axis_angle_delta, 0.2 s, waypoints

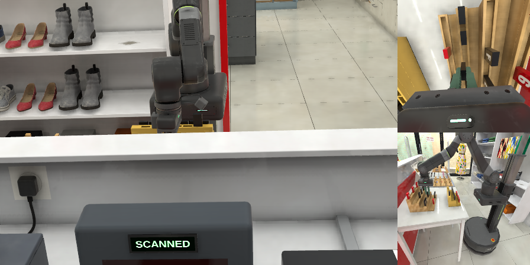R 671 24 103, 0 0 -100, 100 -2 0, 11. Base. Camera 2020 252 751, -91 -10 -40, -9 99 -5

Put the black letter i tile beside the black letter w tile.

position: -3.7 0.4 2.7; rotation: -0.04 0.29 0.96 0.3; gripper: 0.7
base: 0.0 0.0 0.0
